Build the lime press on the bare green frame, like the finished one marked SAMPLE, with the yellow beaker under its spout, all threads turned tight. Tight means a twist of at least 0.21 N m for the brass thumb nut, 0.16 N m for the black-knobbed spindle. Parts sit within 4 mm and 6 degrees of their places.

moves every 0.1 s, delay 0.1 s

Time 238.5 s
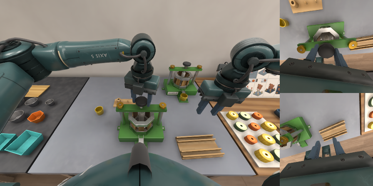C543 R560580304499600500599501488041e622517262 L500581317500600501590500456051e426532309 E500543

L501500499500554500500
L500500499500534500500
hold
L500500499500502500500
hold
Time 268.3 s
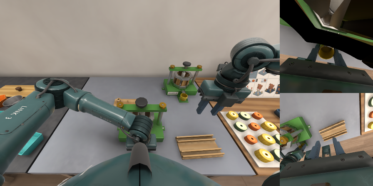C543 R560580304499600500599501488041e622517262 L500629287501600500600499500046e429558308 E500543

L500500505
L500501504
hold
hold
hold
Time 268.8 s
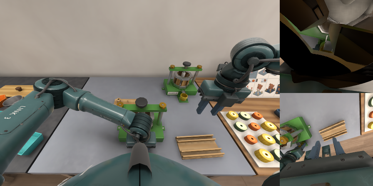C543 R560580304499600500599501488041e622517262 L500630289501600500600499500046e429558308 E500543

L500500499500500500513
hold
L500500500
hold
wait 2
L500490500
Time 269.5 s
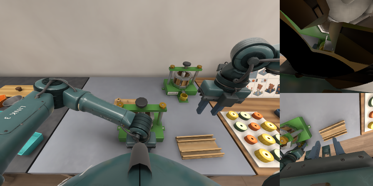C543 R560580304499600500599501488041e622517262 L500630289501600500600499500059e429558308 E500543

L499481499
L494474499500498500500
L485472500500495500500
L468473500500490500500
L452475500500485500500
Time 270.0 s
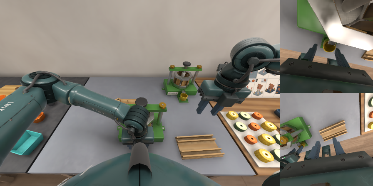C543 R560580304499600500599501488041e622517262 L495618289501600500600499505059e425552308 E500543

L443479502500482500500
L441482506500481500500
L442484513500479501500
L444485521499478501500
L450487532499478501500e457488460
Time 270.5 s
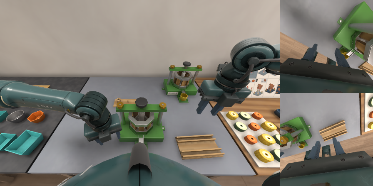C543 R560580304499600500599501488041e622517262 L465607293501600501592499540059e393545294 E500543

L457488541500478501500e471489468
L464489549500478501500e484493481
L470490553500479501500e494497493
L477491551500482500500e502496502
L482493546501485500500
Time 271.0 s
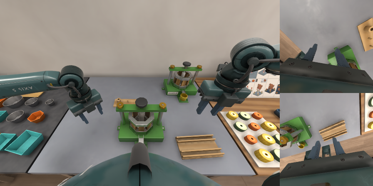C543 R560580304499600500599501488041e622517262 L445601317501600500569499572059e379541280 E500543

L488496534501489501500
L493498521500493501500
L497499510
hold
L500500500501500500500
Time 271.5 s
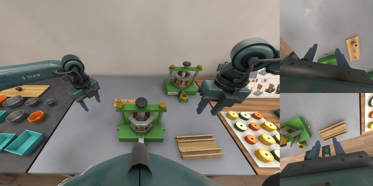C543 R560580304499600500599501488041e622517262 L440599330500600500558500582059e381539283 E500543

hold
hold
hold
hold
hold
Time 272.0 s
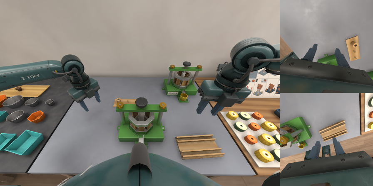C543 R560580304499600500599501488041e622517262 L440599330500600501558499582059e381539283 E500543

hold
hold
hold
hold
hold
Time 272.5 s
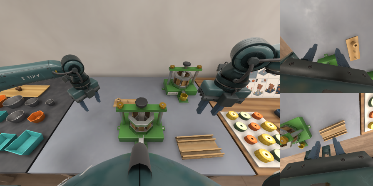C543 R560580304499600500599501488041e622517262 L440599330500600501558499582059e381539283 E500543

done
